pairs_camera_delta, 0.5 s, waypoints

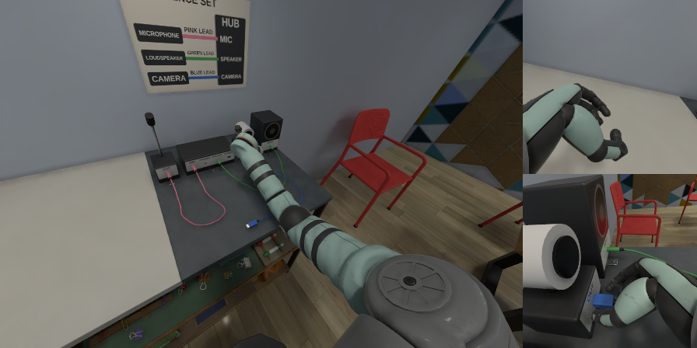R -50 -95 775, -45 5 89, 89 -2 45, 19, tips 11 18 104, 13 62 106, 5 36 60. L -539 176 197, 30 -2 95, 88 38 -27, 13, tips 14 -21 90, 14 -58 92, 5 -37 62. Base. Head -34 32. Camera 492, 11 -74 -66

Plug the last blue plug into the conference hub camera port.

R: position x=+26 y=+16 z=-70 rotation rx=+3.6 ry=-13.9 rz=-14.5 grip=+1 thumb thumb_x=+1 thumb_y=-1 thumb_z=+0 index index_x=+0 index_y=-1 index_z=+0 middle middle_x=+0 middle_y=+0 middle_z=+3 | L: position x=+0 y=+0 z=+0 grip=+1 index index_x=+0 index_y=+0 index_z=+0 middle middle_x=+0 middle_y=+0 middle_z=-1 | base forward=+0 left=+0 turn_left=+0.0 | head pan=+0.1 tilt=+0.0
